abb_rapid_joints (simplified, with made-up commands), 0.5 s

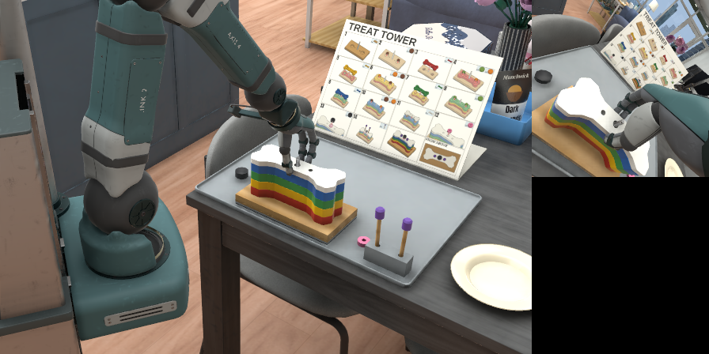R joints -26 5 135 2 -8, 448 199 126, 5 -7 -100, 84 54 0, 40, tips 15 18 124, 24 72 126, 6 73 125. Torso joints 518. Base. Camera -29 -864 834, 30 79 -54, 94 -35 2
MoveAbsJ [-25.8,5.4,135.4,1.6,-8.4], v10, fine, tool0;
g_MoveTo 39.8;
Set_thumb [15.2,17.8,124.3];
Set_index [24.3,72.4,125.5];
Set_middle [6.5,72.8,125.4];
Set_torso [517.9];
Set_base [0.0,0.0,0.0];

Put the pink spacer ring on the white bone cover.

g_MoveTo 56.7;
Set_thumb [15.1,10.7,124.3];
Set_index [24.3,83.0,125.5];
Set_middle [6.5,83.0,125.4];
